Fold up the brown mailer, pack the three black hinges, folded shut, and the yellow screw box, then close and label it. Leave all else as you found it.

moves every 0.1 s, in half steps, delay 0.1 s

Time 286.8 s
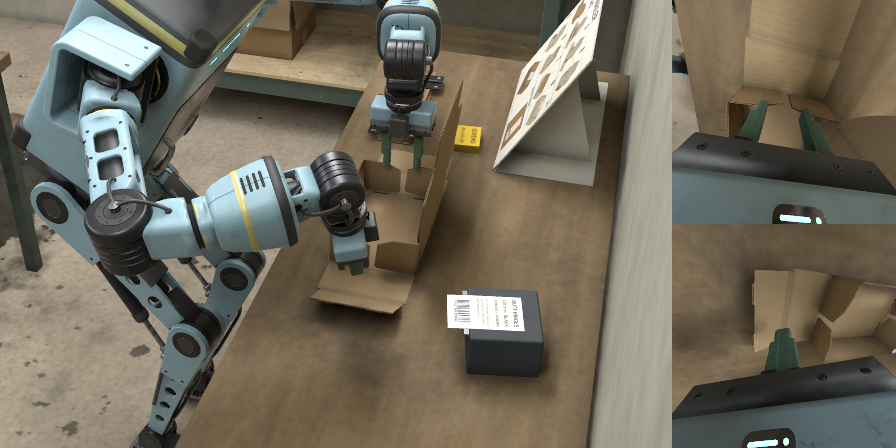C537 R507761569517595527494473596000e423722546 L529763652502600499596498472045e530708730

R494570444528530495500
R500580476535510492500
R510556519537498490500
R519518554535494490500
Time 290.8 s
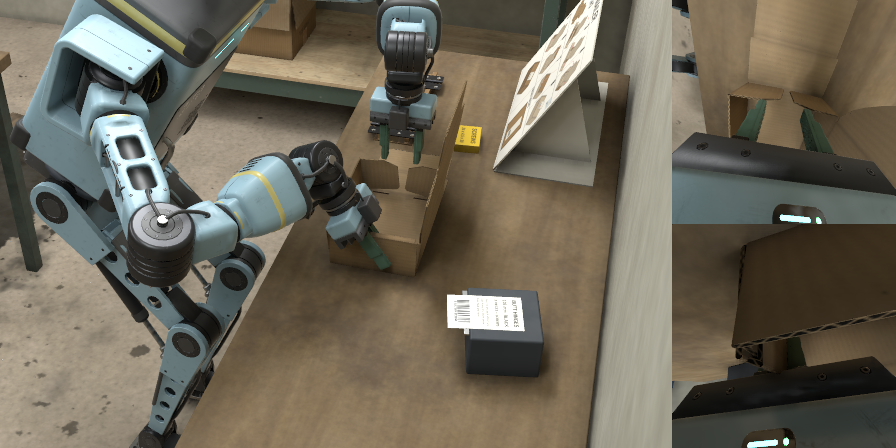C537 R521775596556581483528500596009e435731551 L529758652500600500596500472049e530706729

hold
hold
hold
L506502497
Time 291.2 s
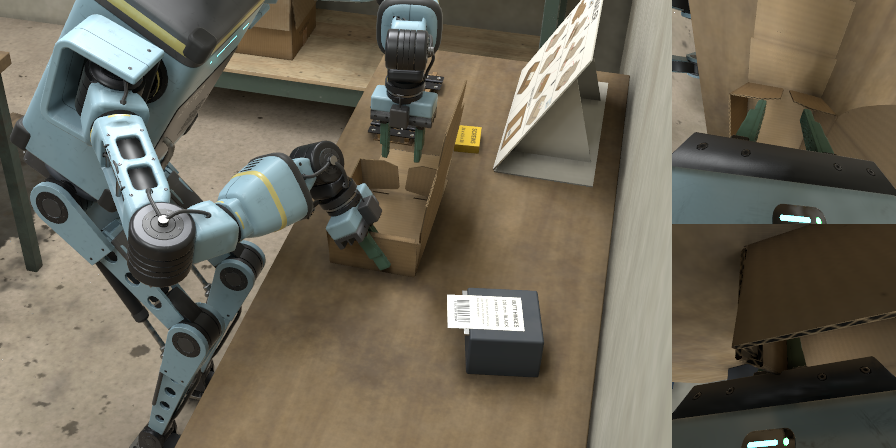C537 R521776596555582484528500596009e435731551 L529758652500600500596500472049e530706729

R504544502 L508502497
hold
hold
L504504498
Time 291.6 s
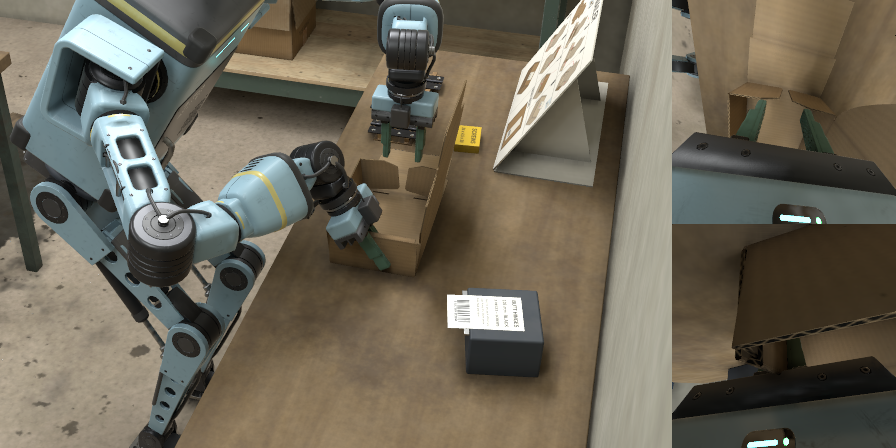C537 R521776596555582484528500596009e435731551 L529758652500600500596500472049e530706729

hold
hold
hold
hold
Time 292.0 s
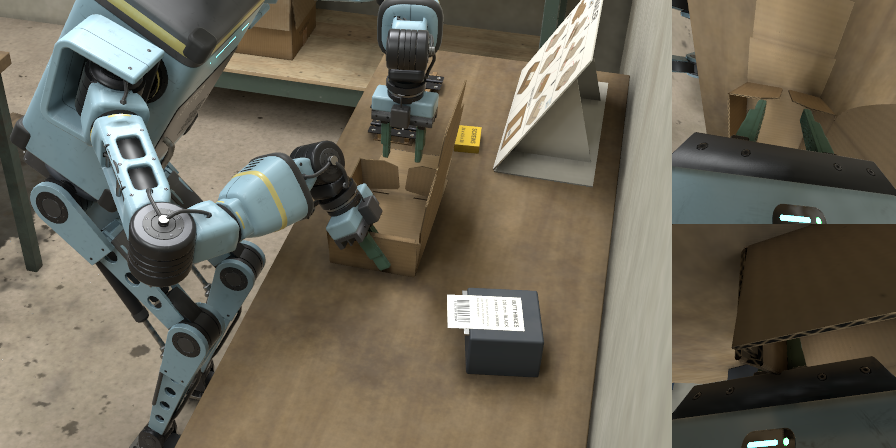C537 R521776596555582484528500596009e436731551 L529758652500600500596500472049e530706729

hold
hold
R504546502
R504550502
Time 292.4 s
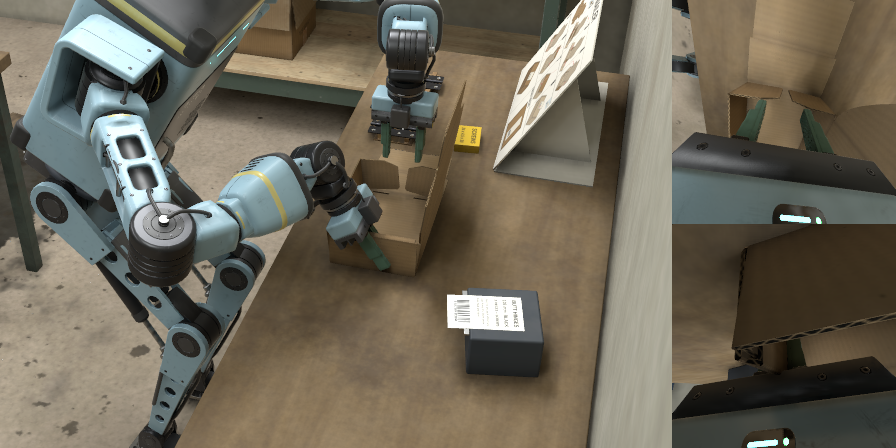C537 R521776596554582484528500596009e436731551 L529758652500600500596500472049e530706729

hold
hold
hold
hold
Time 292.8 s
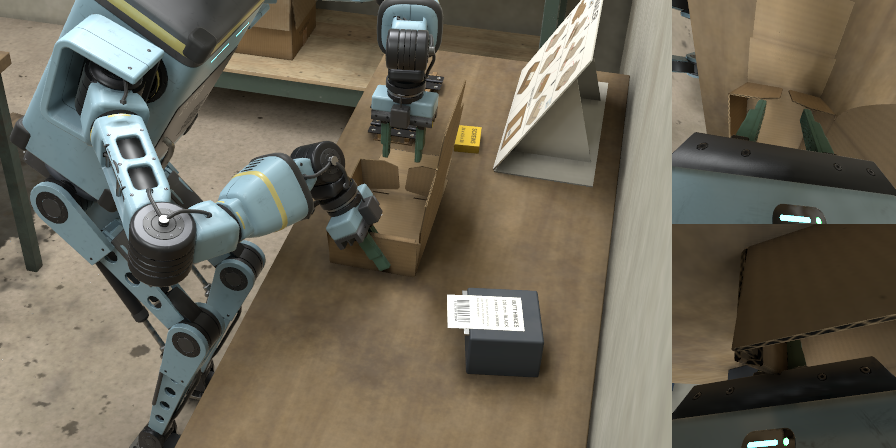C537 R521776596554582484528500596009e436731551 L529758652500600500596500472049e530706729

hold
hold
hold
R504524500500500498495
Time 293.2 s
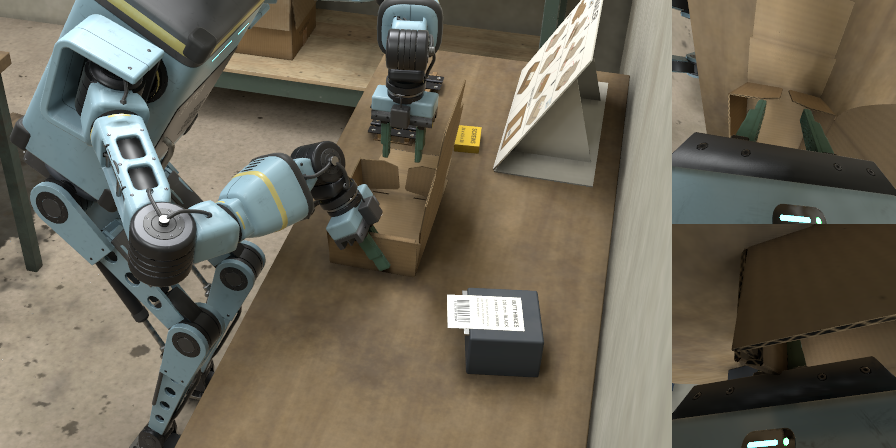C537 R521776596554583484528500596009e436731551 L529758652500600500596500472049e530706729

R504504498500500496495
R506500497499500494495
R506500497499500494509
R500502500
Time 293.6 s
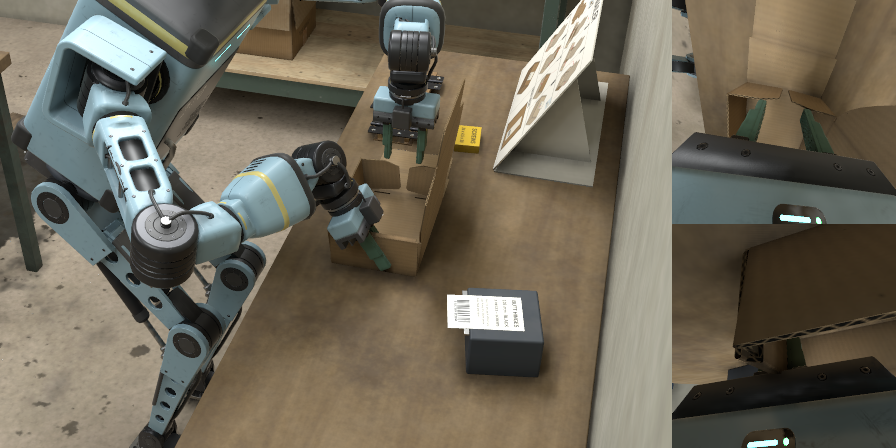C537 R522776596554582484528500596010e436731551 L530758652500600500596500472049e530706729

hold
hold
R500508498
R500516498
R500528498
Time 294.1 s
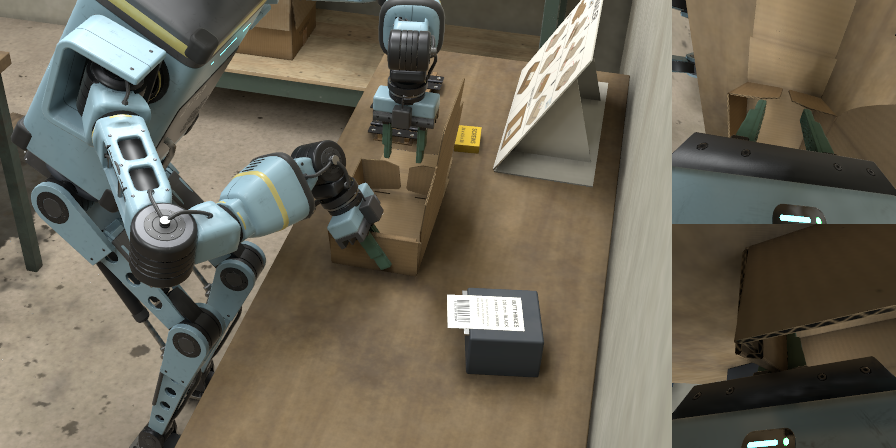C537 R522775596554582484528500596009e436731551 L530758652500600500596500472049e530706729

R498540500
R498552498
R498552498
R498550498
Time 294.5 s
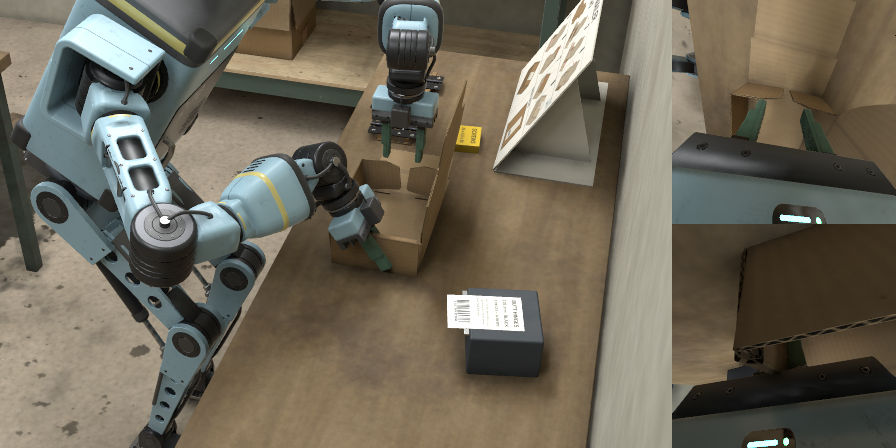C537 R522776596554583484528500596010e436732552 L529758652500600500596500472049e530706729

hold
hold
R502522498499500494492 L514496523500466500460e504490524
R504500498e496496496 L525490548500432500460e507484552
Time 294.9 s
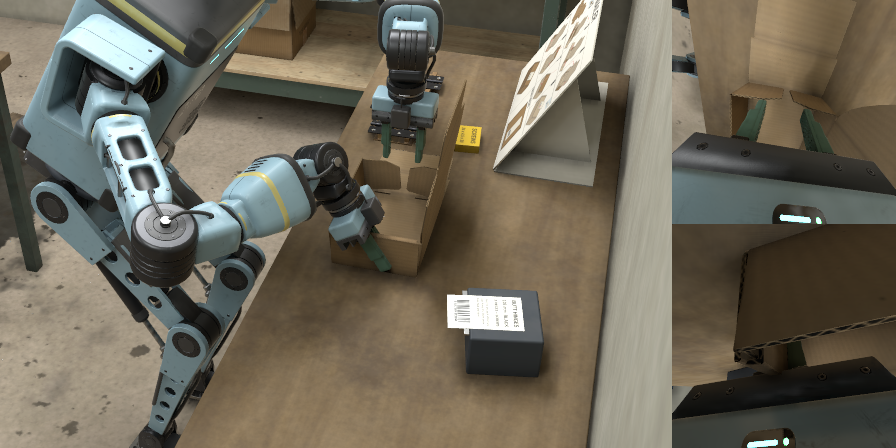C537 R521777596552584485528500596009e436732552 L530758654500600500598500481044e531705731

R506496497 L526490564500418500460e506486566
R506498497497500492504 L523494566502416500471
R500512500 L523506570502416500500
R500522500 L523516574504418498500
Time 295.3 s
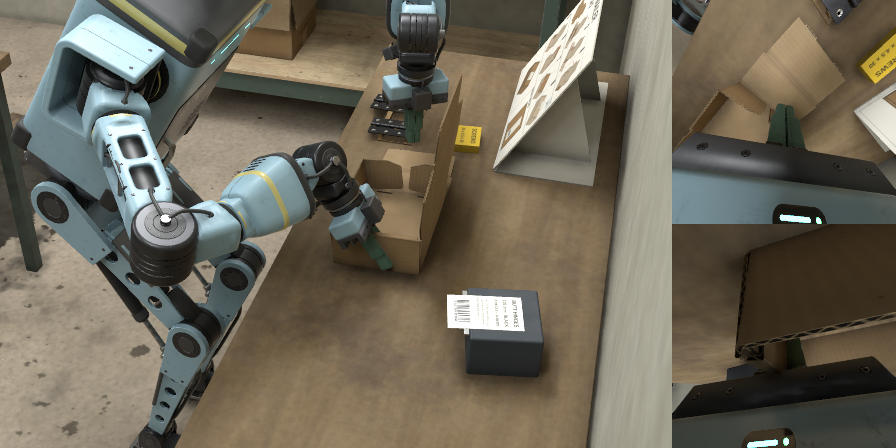C537 R522776595555582484528500596009e436731551 L536756668501600500591500542000e532704745

R500524500500500498500 L524522578504418498500e497502569
L524524578504418498500
L524530576504418498500
L519542570504424498500
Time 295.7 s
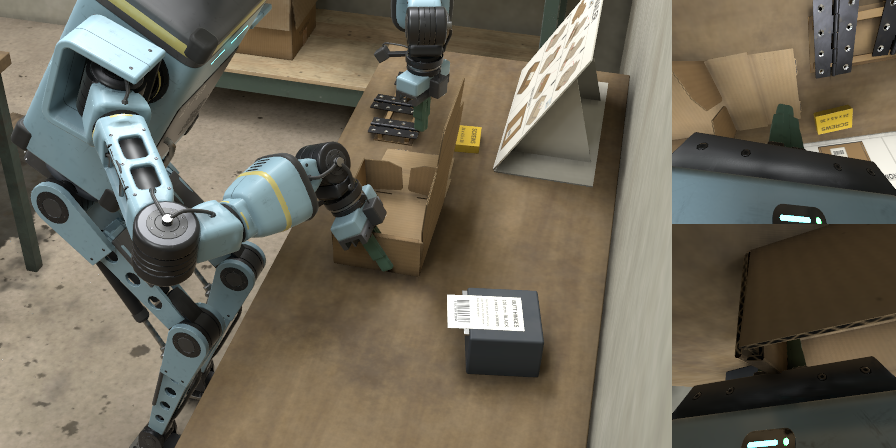C537 R522776596553584485527500596009e436731552 L541762685501600503549497587000e531705760

L513570547504450498500
L506590520502478500500e499536508
L502578504
L500550500
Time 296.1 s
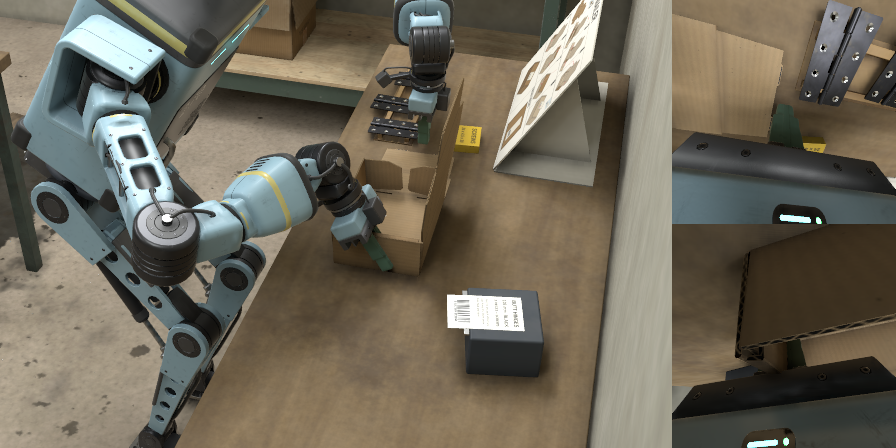C537 R522776596552584485527500596009e436731552 L543778692501600505527495596000e530712764

L500524498
hold
hold
L501508486
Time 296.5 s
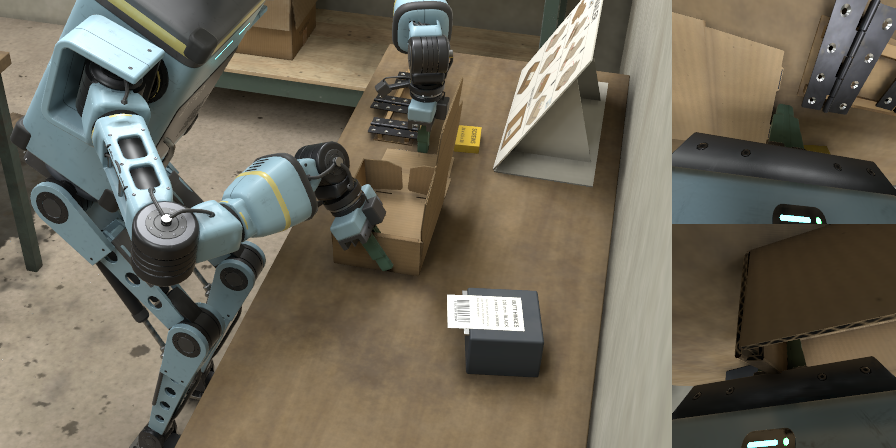C537 R522776596553584485527500596009e436731552 L543779692502600504527495596000e530713764

L502504476
L501492474492500503500
L500476482482500504500
L494456478471502507500
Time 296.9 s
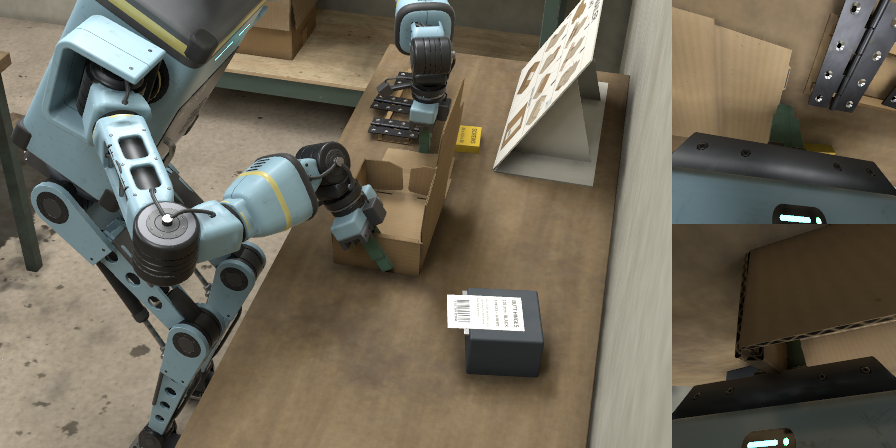C537 R522776595552584485528500596009e436731552 L543778689500600502527498596000e530713763

R500518500 L489448471467502509500
L488450461475500507500
L487456453e505482485
L484462439e512478457
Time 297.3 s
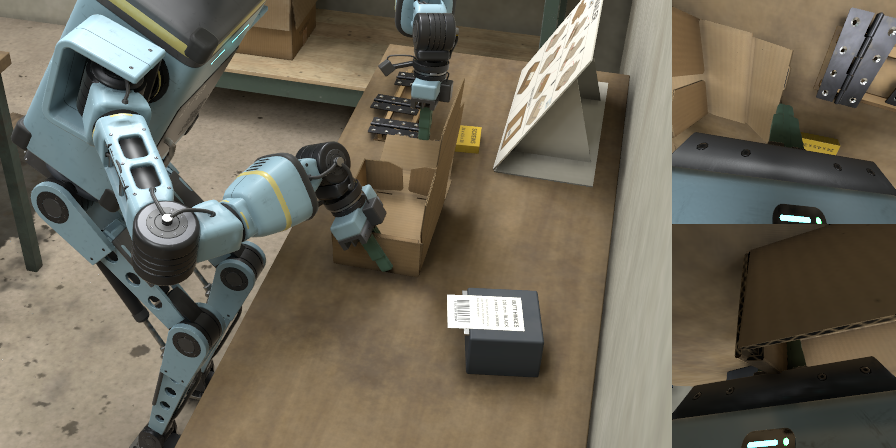C537 R522776595552584485528500596009e436731552 L542768685496599484526516595000e529712769

L484474437496502500500
L501490486485502495500
L520506544475502488500
L529520571468502485500
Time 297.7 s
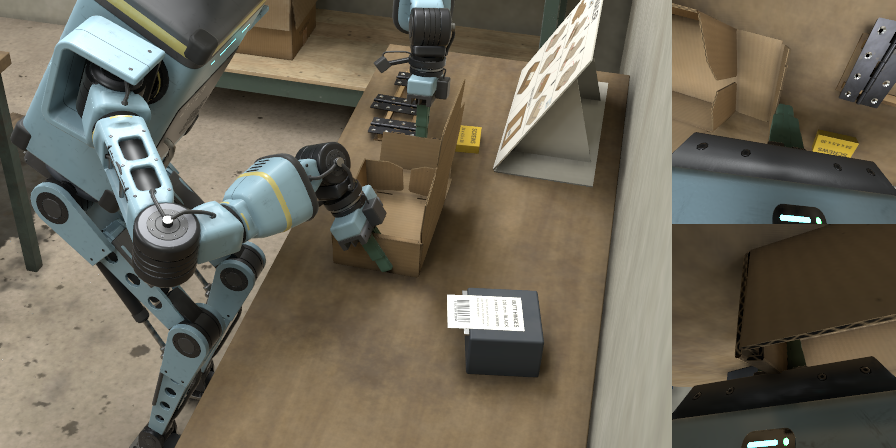C537 R522776595552584485528500596009e437731552 L541764679498597477528522593000e530710765

L527530566467502487500
L518552542464504498500e451534591
L508568515462506506500e462542558
L496548476465506510500
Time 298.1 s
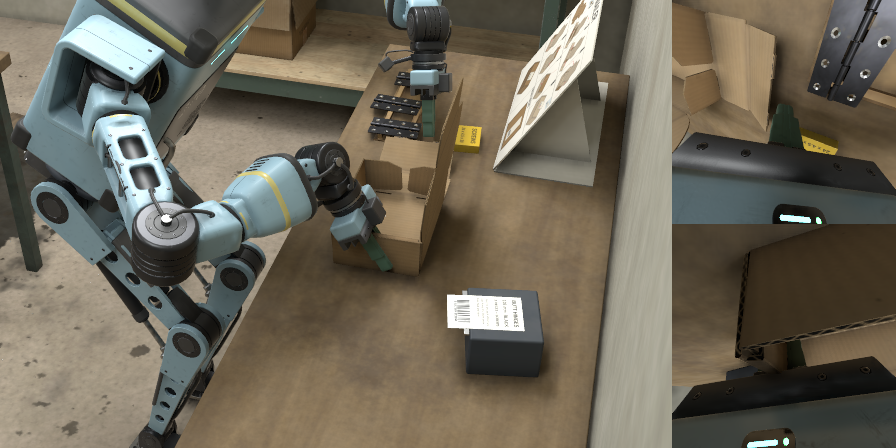C537 R522776595553584485527500596009e436731552 L545772691502588453532544584000e520717788

L486516443465506510500
L481488430469506507500
L482472437475504507510
L485458447484502506509
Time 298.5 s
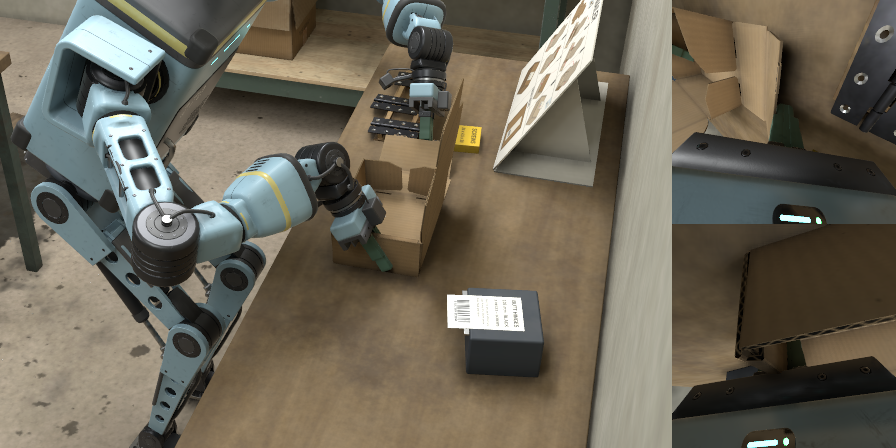C537 R522776595552584485528500596009e436731551 L543774680495574433532565569000e518725789

L485456453494502503540
L489452451496502498540e519480472
L491456451496502496540
L488466443493502493540
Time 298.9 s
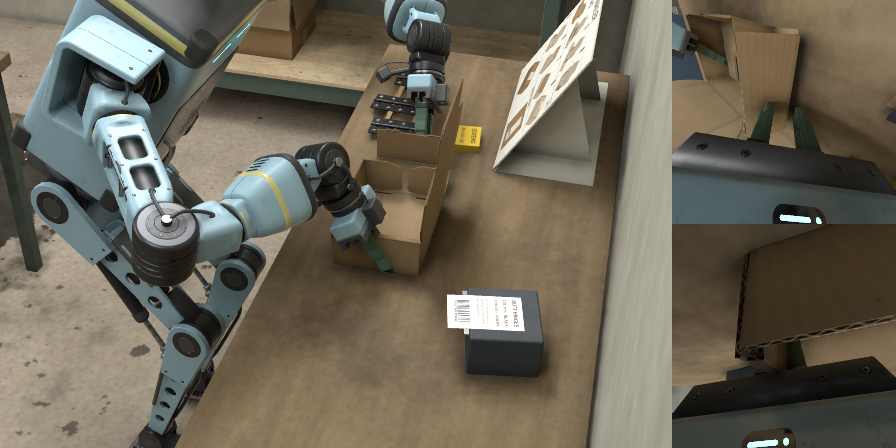C537 R522776595552584485528500596009e436731552 L540764670494570429532569565034e521724784

L490478439491500491517
L490490435493500489500
L488496435495500488500
L486498435499500488500
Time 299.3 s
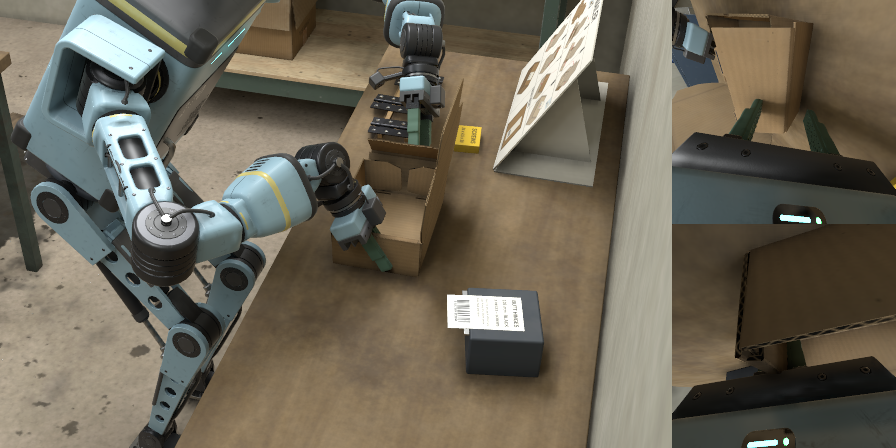C537 R522776595552584485527500596009e436731551 L537760657498566425538570561059e525723776

L486500441501500490500e517496450
L492500463e511494467
L499500486500500498500e503498492
hold
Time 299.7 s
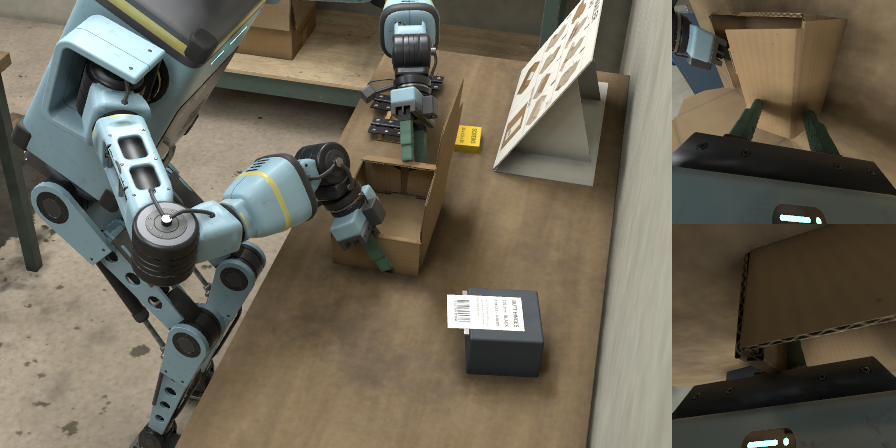C537 R522776595552584485528500596009e436731552 L535759647502566425541568560059e528723766

L500502500
hold
L500504498504498498495
L501508490519492488500
